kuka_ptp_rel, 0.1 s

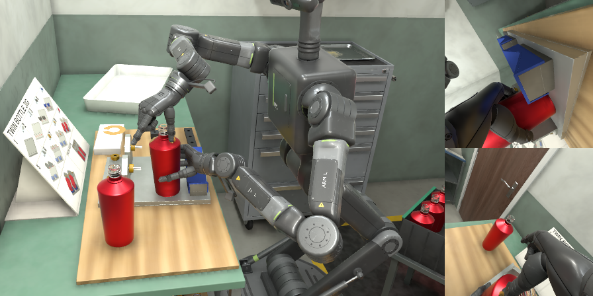R joints 106 10 -89 101 56 -70 70, 484 129 228, 18 10 -98, 86 47 21, 72, tips 16 -13 123, 15 106 124, 6 44 74, -10 40 66, -22 39 59. L joints 26 47 -46 132 21 -33 -52, 451 75 98, 95 -13 -30, 14 99 3, 71, tips 16 -2 125, 21 -92 128, 4 -85 126, -13 -87 121, -28 -98 106. Torso joints 248. Base. Camera 554 1194 762, -21 -86 -46, -98 21 5

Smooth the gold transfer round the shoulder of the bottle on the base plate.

R: PTP_REL {A1 -0.07, A2 0.07, A3 -0.04, A4 -0.04, A5 -0.05, A6 0.09, A7 -0.07}
R: GRIP(71.9)
L: GRIP(54.9)
